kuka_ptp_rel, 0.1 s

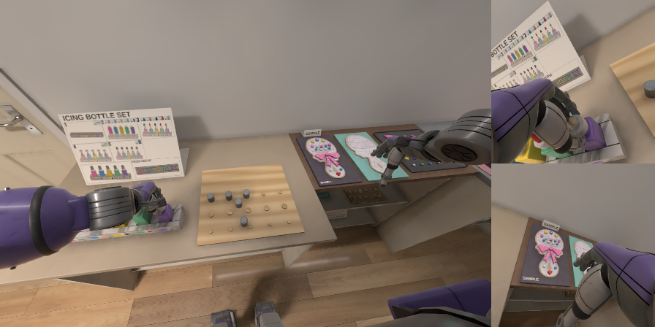R joints 110 104 -111 127 50 -64 61, 332 -450 1062, 0 0 -100, 88 -48 0, 96, tips 15 -12 123, 21 106 124, 4 106 125, -13 107 122. L joints 79 65 -107 128 22 -69 95, 375 231 940, -1 1 -100, -98 -20 1, 26, tips 16 -25 124, 24 -67 125, 6 -65 125, -10 -42 57. Torso joints 536. Base. Camera 85 -12 1429, 65 -10 -75, -15 -99 0

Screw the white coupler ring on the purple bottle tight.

L: PTP_REL {A1 3.94, A2 1.67, A3 -3.88, A4 -2.06, A5 4.18, A6 9.77, A7 -11.91}
L: GRIP(11.1)
L: SET_thumb({thumb_x -1.4, thumb_y -0.2, thumb_z 0.9})
